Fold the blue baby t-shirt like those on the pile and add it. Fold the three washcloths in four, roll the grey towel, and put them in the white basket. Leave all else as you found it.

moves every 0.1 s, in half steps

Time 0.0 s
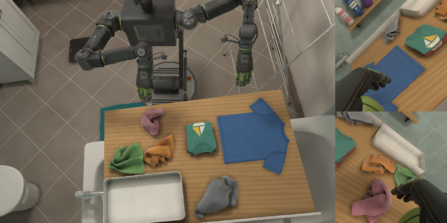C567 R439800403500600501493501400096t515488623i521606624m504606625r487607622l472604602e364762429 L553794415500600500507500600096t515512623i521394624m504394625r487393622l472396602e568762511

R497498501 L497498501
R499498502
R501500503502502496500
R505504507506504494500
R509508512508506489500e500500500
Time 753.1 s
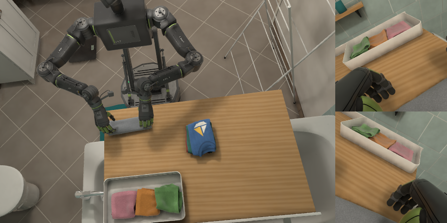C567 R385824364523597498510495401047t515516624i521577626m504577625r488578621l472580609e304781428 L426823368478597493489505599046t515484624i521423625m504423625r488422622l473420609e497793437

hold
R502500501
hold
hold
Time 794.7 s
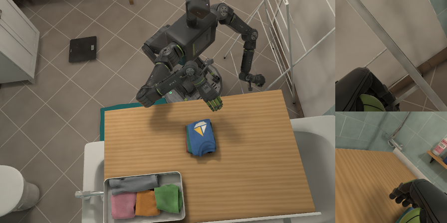C567 R521810386520598490558480421080t515499624i521594626m504594625r488595622l473595607e433806394 L628970486525597503404525488000t515458623i519449626m505454624r488452622l472447609e596879537

L488488505500502500500
L491490504
L491494504
L491494504
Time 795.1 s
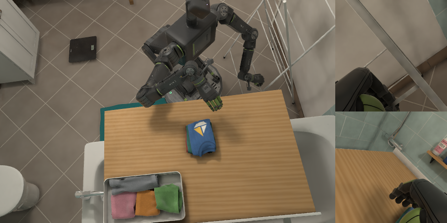C567 R521810386520598490558480421080t515499624i521594626m504594625r488595622l473595607e433806394 L626970487525597502404525489000t515458623i519449626m505454624r487452622l472447609e596879539

L490492506500500500500e504496500
L490492506500502500500i501518492
L493492505t503475488
L493494505
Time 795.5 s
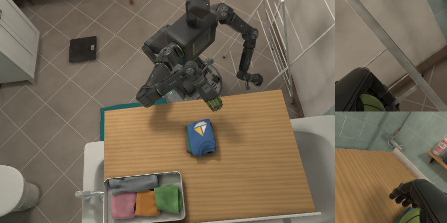C567 R521810386520598490558480421080t515499624i521594626m504594625r488595622l473595607e433806394 L624970488525597502404525490000t515458623i519450626m505454624r487452622l472447609e596878539

L493494505500500500500i500517492
L494494506
L498494504
Lt502475488i497516493
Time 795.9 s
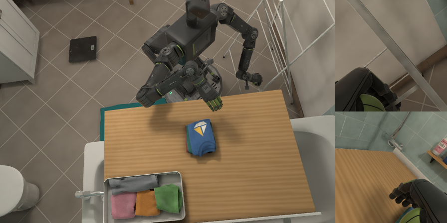C567 R521810386520598490558480421080t515499624i521594626m504594625r488595622l473595607e433806394 L623970488525597502404525491000t516458623i523451625m505454624r488452621l472447609e596878540

Li497515493
L499494502
L497494505500502500500i498517492
L495494509
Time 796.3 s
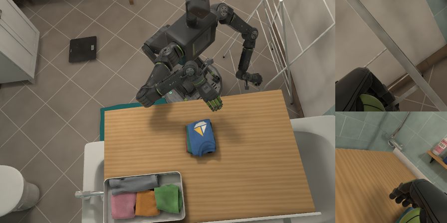C567 R521810386520598490558480421080t515499624i521594626m504594625r488595622l473595607e433806394 L623970488525597502403525491000t515458623i519450625m505454624r487452621l472447609e596878540

L494494511
L492494511
L492496511m500504498
L494496511500502500500l499501500
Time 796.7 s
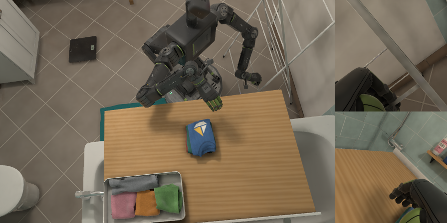C567 R521810386520598490558480421080t515499624i521594626m504594625r488595622l473595607e433806394 L621969490525597502403525492000t516458623i521450625m504454624r487452621l472447609e596878541

L493496512r501504498
L495496513
L495496513502500501500l500501500
L495496513502502501500
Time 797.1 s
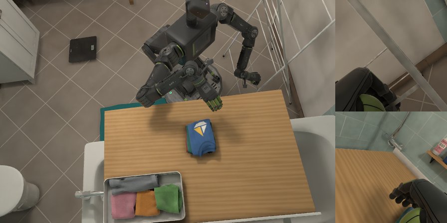C567 R521810386520598490558480421080t515499624i521594626m504594625r488595622l473595607e433806394 L620969491525597501403525493000t516458623i521450625m504455623r488453621l472448609e597878543

L495498513
L495498513
L496498512500500500500l500501500
hold
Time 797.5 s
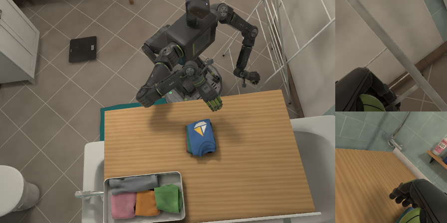C567 R521810386520598490558480421080t515499624i521594626m504594625r488595622l473595607e433806394 L619969492524597501403524495000t516458623i521450625m504455623r488453621l472448609e597878544

hold
Ll500502500
L502500505t501481492i498513495r500502499l500501500
L502502505t500493498i499504499m500501500r500501500
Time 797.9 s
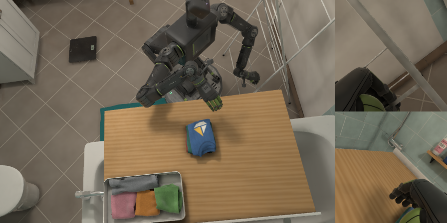C567 R521810386520598490558480421080t515499624i521594626m504594625r488595622l473595607e433806394 L619970492524597501403525495000t516458623i521450626m504455623r488453621l472448610e596878544

L500502504t500501500i501499500m500499500r500499500l500498500
L500502504t500502500i501496500m500496500r500497500
L499502502t500503499i501494500m500494500r500497499l500495500
L498500499t499514499i500483500m499480500r500478499l500483500
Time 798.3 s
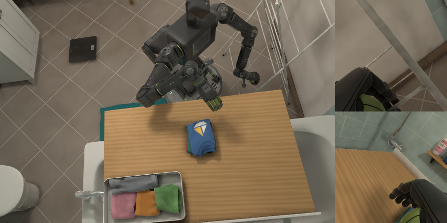C567 R521810387520598490558480421080t515499624i521594626m504594625r488595622l473595607e433806394 L619971493525597501403525494001t516464625i521447625m504450624r487449621l472446610e596879544

L498502499t499530498i500472500m500469500r500465500l500473500
L498504499t499541499i500467500m500463501r500462500l500465498
L496504498t499526499i500473499m501476501r501476500l500477498
L498502499t500510500m500484500r500488499l501489497
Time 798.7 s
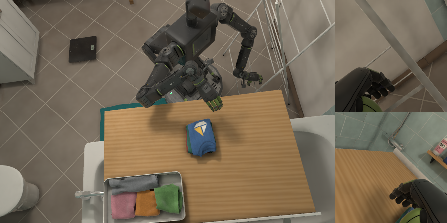C567 R521810387520597490558480421080t515499624i521594626m504594625r488595622l473595607e433806394 L619971492525597501403525494074t515501624i522412626m504412625r487410622l472409609e595879543

Lm500493500l500495498
Lt500499501r500498500
hold
Ll500498499
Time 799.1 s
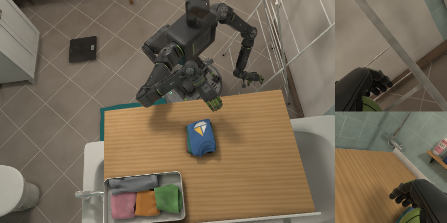C567 R521810387520597490558480421080t515499624i521594626m504594625r488595622l473595607e433806394 L619972492524597501403524494080t515501625i522406625m504406625r488405622l473406607e595879543

hold
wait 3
L500496500
L496480500e511488501
L493462501
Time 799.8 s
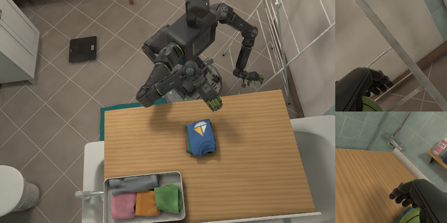C567 R521810387520597490558480421080t515499624i521594626m504594625r488595622l473595607e433806394 L618970492525597501403525494080t515501625i522406625m504406625r488405622l473407608e596878543

L490456501
L488456501
L488456501
L487454500
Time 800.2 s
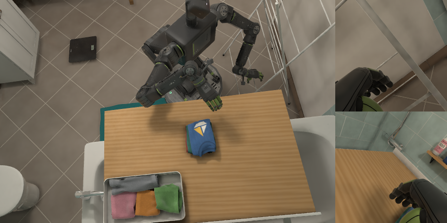C567 R521810387520597490558480421080t515499624i521594626m504594625r488595622l473595607e433806394 L615959492524597501403524494080t515501625i522406625m504406625r488405622l473407608e600874547

L475450500e512484507
L463444501e512486504
L454444500e507492504
L453444502e504496502
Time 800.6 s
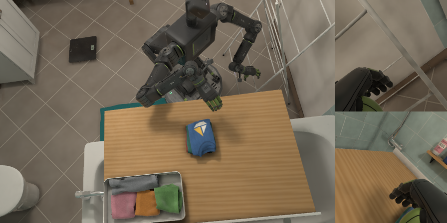C567 R521810387520598490558480421080t515499624i521594626m504594625r488595622l473595607e433806394 L607947492524597501403524494080t515501625i522406625m504406625r488405622l473407608e602872548

L455442503e503496499
L458446502e502498496
L474468502
L491490500
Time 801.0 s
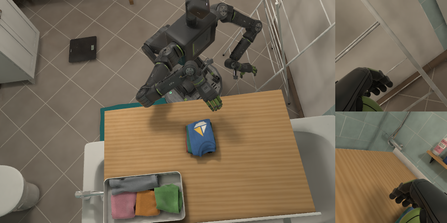C567 R521810387520597490558480421080t515499624i521594626m504594625r488595622l473595607e433806394 L600938492525597501403525494080t515501625i522406625m504406625r488405622l473407608e603871548

hold
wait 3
L500500500
L500502500
hold
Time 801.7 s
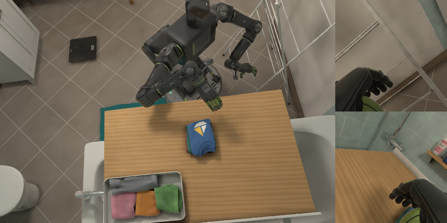C567 R521810387520597490558480421080t515499624i521594626m504594625r488595622l473595607e433806394 L599939492524597501403524494080t515501625i522406625m504406625r488405622l473407608e602871548

hold
hold
B496499500
B486496500
B471493500
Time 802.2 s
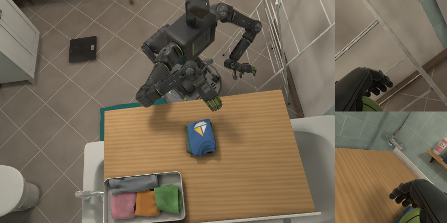C567 R520811387519598490558480421080t515499624i521594626m504594625r488595622l473595607e430806396 L598939493524597502403524494080t515501625i522406625m504406625r488405622l473407608e600871549

B458490499
B449488499
B446487499
B448487500
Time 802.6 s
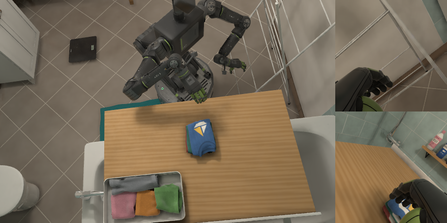C567 R500810400520597489557480421080t515499624i521594626m504594625r488595622l473595607e412806407 L579939505525597501403525495080t515501625i522406625m504406625r488405622l473407608e582871561

B455488500
B465491500
B479495499
hold
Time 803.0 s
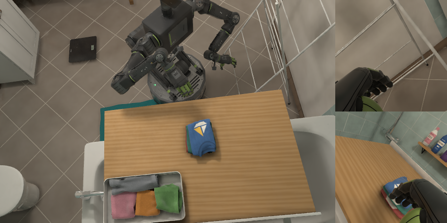C567 R485810408520597489557479421080t515499624i521594626m504594625r488595622l473595607e398806416 L564938513525597501403525495080t515501625i522406625m504406625r488405622l473407608e568871569

hold
hold
hold
hold
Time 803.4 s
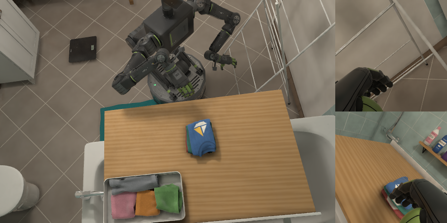C567 R487810407519598490558480421080t515499624i521594626m504594625r488595622l473595607e398806415 L565939512524597501403524495080t515501625i522406625m504406625r488405622l473407608e568871569

hold
hold
hold
hold
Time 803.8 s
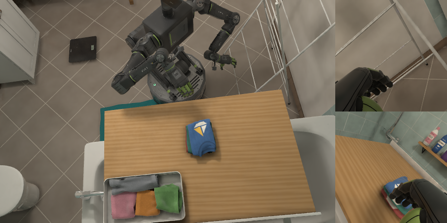C567 R486810407520597490557480421080t515499624i521594626m504594625r488595622l473595607e398806416 L565939513524597501403524495080t515501625i522406625m504406625r488405622l473407608e568871569

hold
hold
hold
hold
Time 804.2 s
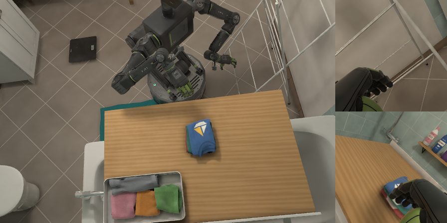C567 R486810407520597490557480421080t515499624i521594626m504594625r488595622l473595607e398806416 L565939513524597501403524495080t515501625i522406625m504406625r488405622l473407608e568871569

hold
hold
hold
hold
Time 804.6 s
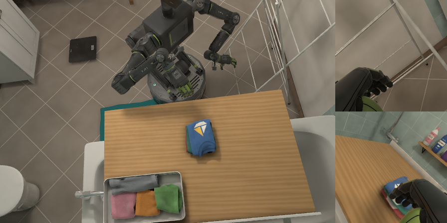C567 R486810407520597490557480421080t515499624i521594626m504594625r488595622l473595607e398806416 L565939513524597501403524495080t515501625i522406625m504406625r488405622l473407608e568871569

done
